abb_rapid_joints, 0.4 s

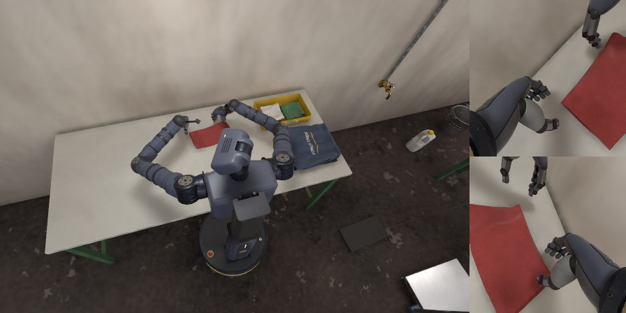R joints 64 26 -65 81 63 -64 2, 622 -55 871, -3 -3 -100, 69 72 -4, 49, tips 15 14 124, 21 79 125, 4 79 125, -13 80 122, -27 82 109. L joints 65 42 -69 99 50 -70 43, 602 166 886, -5 1 -100, -98 20 5, 56, tips 14 -12 125, 21 -82 126, 4 -82 125, -12 -83 122, -27 -85 109. Torso joints 660. Base. Camera -368 184 2170, 47 -18 -87, -28 -96 5
T_ROB_R: MoveAbsJ [64.2,25.9,-65.3,81.2,63.4,-63.6,2.4], vmax, fine, tool0;
T_ROB_R: g_MoveTo 49.4;
T_ROB_R: Set_thumb [14.8,14.5,124.0];
T_ROB_R: Set_index [21.2,78.9,125.1];
T_ROB_R: Set_middle [3.9,79.0,125.0];
T_ROB_R: Set_ring [-12.7,79.8,121.5];
T_ROB_R: Set_little [-27.2,81.7,109.4];
T_ROB_L: MoveAbsJ [64.9,42.0,-68.6,98.6,49.6,-70.4,43.3], vmax, fine, tool0;
T_ROB_L: g_MoveTo 55.5;
T_ROB_L: Set_thumb [14.4,-11.7,124.6];
T_ROB_L: Set_index [20.9,-82.2,125.6];
T_ROB_L: Set_middle [4.0,-82.3,125.4];
T_ROB_L: Set_ring [-12.4,-82.9,121.7];
T_ROB_L: Set_little [-27.2,-85.1,109.2];
Set_torso [659.6];
Set_base [0.0,0.0,0.0];

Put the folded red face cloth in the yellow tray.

T_ROB_R: MoveAbsJ [64.9,25.7,-65.8,80.6,73.3,-62.8,-13.4], vmax, fine, tool0;
T_ROB_R: g_MoveTo 52.7;
T_ROB_R: Set_thumb [14.8,13.2,124.0];
T_ROB_R: Set_index [21.2,80.0,125.1];
T_ROB_R: Set_middle [3.9,80.1,124.9];
T_ROB_R: Set_ring [-12.7,80.4,121.5];
T_ROB_R: Set_little [-27.2,83.0,109.4];
T_ROB_L: MoveAbsJ [65.7,50.3,-68.2,103.0,56.3,-66.4,34.8], vmax, fine, tool0;
T_ROB_L: g_MoveTo 68.4;
T_ROB_L: Set_thumb [15.1,-3.8,124.7];
T_ROB_L: Set_index [20.9,-89.1,125.6];
T_ROB_L: Set_middle [3.9,-89.6,125.4];
T_ROB_L: Set_ring [-12.5,-89.7,121.7];
T_ROB_L: Set_little [-27.3,-91.2,108.7];
Set_torso [658.1];
Set_base [0.1,0.0,0.0];
